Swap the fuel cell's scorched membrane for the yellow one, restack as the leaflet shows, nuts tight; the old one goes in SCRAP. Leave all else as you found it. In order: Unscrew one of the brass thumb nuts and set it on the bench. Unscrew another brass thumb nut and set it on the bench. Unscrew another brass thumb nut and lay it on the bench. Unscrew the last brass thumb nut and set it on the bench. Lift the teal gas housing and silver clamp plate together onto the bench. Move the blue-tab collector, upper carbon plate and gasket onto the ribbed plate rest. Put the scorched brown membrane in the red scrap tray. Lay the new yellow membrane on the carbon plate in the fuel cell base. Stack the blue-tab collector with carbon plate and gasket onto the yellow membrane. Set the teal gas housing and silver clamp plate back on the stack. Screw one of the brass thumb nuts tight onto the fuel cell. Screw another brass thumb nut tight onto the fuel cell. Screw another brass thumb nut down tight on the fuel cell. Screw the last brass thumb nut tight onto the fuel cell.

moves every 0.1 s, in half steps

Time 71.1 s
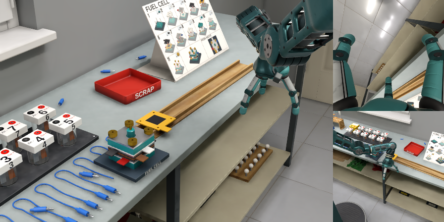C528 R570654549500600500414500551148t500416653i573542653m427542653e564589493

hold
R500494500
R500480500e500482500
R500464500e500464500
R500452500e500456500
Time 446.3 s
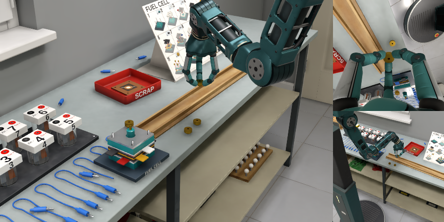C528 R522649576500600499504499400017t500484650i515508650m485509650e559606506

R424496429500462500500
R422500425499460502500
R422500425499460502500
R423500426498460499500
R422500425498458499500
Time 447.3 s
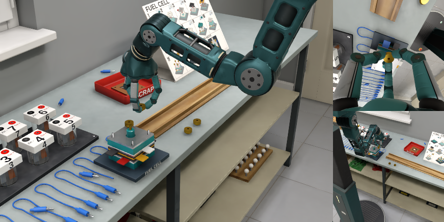C528 R478649534501600500573499432017t500484650i515508650m485509650e550606496

R420500427499460502500
R426502430497462501500
R435508438497466501500
R459524460499478502500
R485538486
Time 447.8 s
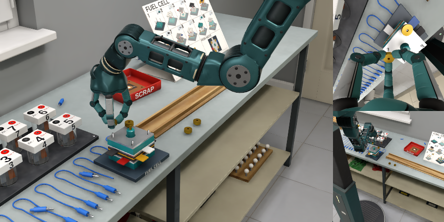C528 R462653519501600500589499455017t500484650i515508650m485509650e540603494

R499528497
R502510501500500500500
R502500501
hold
hold
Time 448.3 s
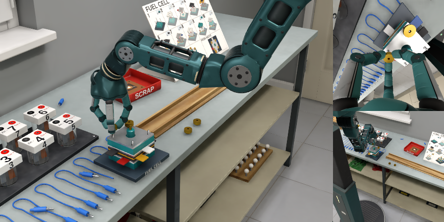C528 R462655519501600500590499455017t500484650i515508650m485509650e541604494

R499504502
R499510502
R499512502
R500512500
R500512500
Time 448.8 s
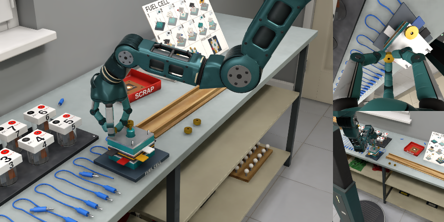C528 R462658520501600500589499455017t500484650i515508650m485509650e541603494

R500512500
R500508500
hold
hold
R500500500500528500500
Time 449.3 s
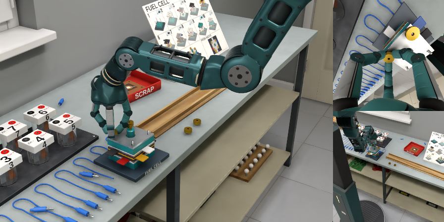C528 R462659520501600500588499453017t500484650i514508650m485509650e541604494

R500500500500558500500
R501500498500584500500
R501500498500602500500
R501502498500610500500
R501500498502612501500
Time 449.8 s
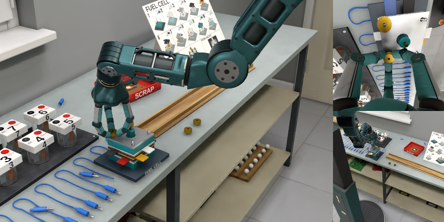C528 R462659520500600499520499402017t500484650i514508650m485509650e532600492

R499500497502612501500
R498500499499612502500
R498500499499612502500
R498500499499610502500
R498500499498610503500
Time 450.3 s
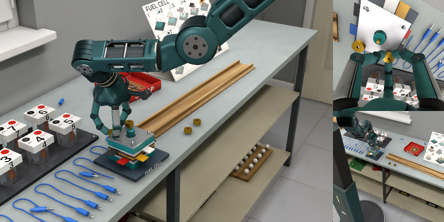C528 R463659519497600500425498434017t500484650i514508650m485509650e515587495

R498500499497612505500
R497500501497612505500
R497500501495612504500t500538470m545474448
R497500501493612503500
R497500501493612503500
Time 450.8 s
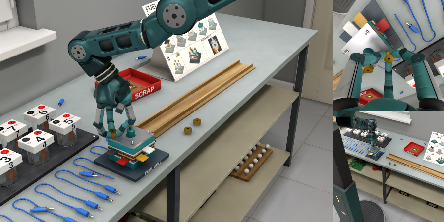C528 R463659519495600502405495532017t500484650i515508650m485509650e505573505

R496500502494612501500
R496498502494612501500
R498500503494612501500
R498500503494612501500
R498500503496612500500
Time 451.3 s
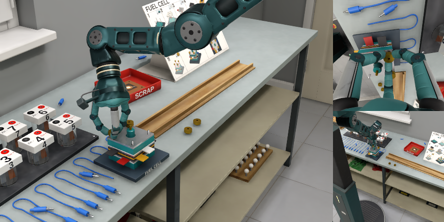C528 R462659519499600502470497595017t500484650i515508650m485509650e516584509

R498500503497612501500
R500500504499612502500
R501500503499614502500
R501500503499614502500
R501500503500612504500
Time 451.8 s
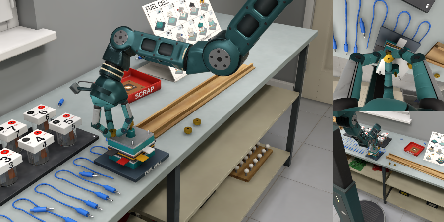C528 R462659519503600501568498573017t500484650i514508650m485509650e533598504

R502500501502612504500
R502498501501610503500
R502498501501594503500
R502498501501572503500
R500498500501540503500
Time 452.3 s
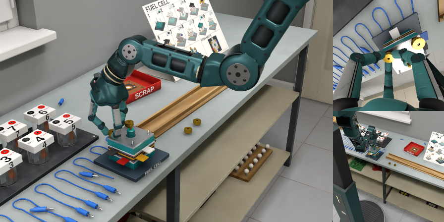C528 R462659520501600499600498491017t500484650i514508650m485509650e541603496

hold
R500498500502502501500
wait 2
Rt500531479i462479465m539477464
Rt500511494i484491491m516491491
Rt500499500i500500501m500500501
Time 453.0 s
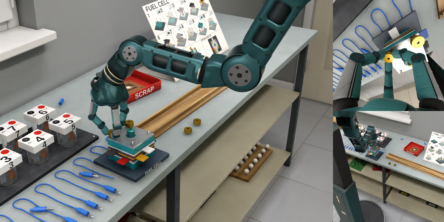C528 R462659519501600500599499485018t500484650i515508651m485509651e542604496

R500498500t500499500i501500500m499500500
R500488500500494500500t500499500i501500500m499501500
R500480500500484500500t500499499i501500499m499501499
R500478500500464500500t500495500i505503500m496503500
R500484500500442500500t500492501i507504500m494504500
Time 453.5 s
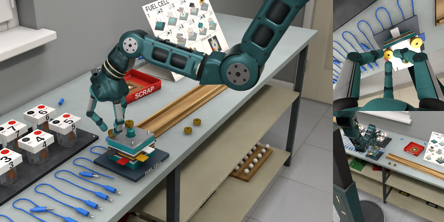C528 R462655519501600500600499505027t500478651i519511651m481511651e541603496

R501492503500418500500t500493502i507504501m494504501
R502500501498400499500t500495501
R499500502498392499500
R497500501500390500500
R497500501499390502500m499501501
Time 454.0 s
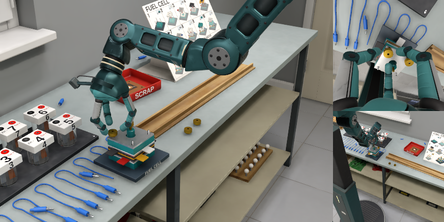C528 R462655519501600501553499585039t500472652i524514652m476514652e532597504

R497500501499392502500
R496498502502390501500
R496498502502390501500
R494498501502390501500
R496500500503392502500
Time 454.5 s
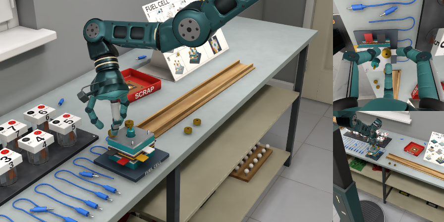C528 R461655520497600502453497588040t500472652i524514652m475514653e515583510

R497500498503392502500
R498500499503390499500
R498498499503390499500
R501498498503390499500
R503500499504390498500
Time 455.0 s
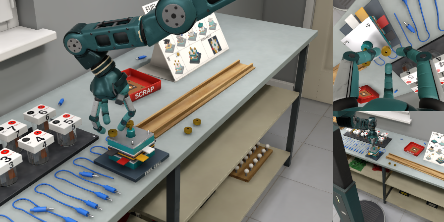C528 R461655520496600500400496503040t500472652i524514652m475514653e505573505

R503502499504392498500
R504500498502392497500
R505500496502392497500
R506500499502390497500
R506502499502390497500
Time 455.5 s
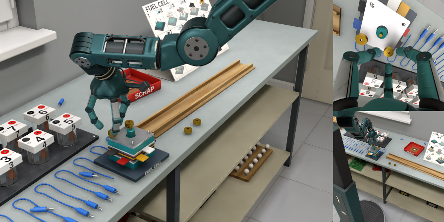C528 R462655520498600499438498422040t500472652i524514652m475514653e516588495

R504502498501390498500
R503500499500390500500
R503500499500390500500
R503500499500390500500
R502500501500390500500
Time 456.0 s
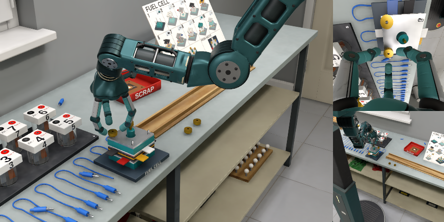C528 R462655519501600499546498411040t500472652i524514652m475514653e533600492

R502500501502394501500
R501500503502410501500
R501500503500430500500
R499500502499460502500
R500502500
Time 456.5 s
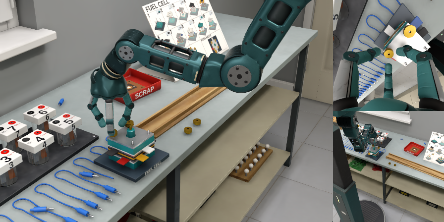C528 R462655520500600500590500456040t500472652i524514652m475514653e541603494

hold
hold
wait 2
R502500501
R502502501
hold
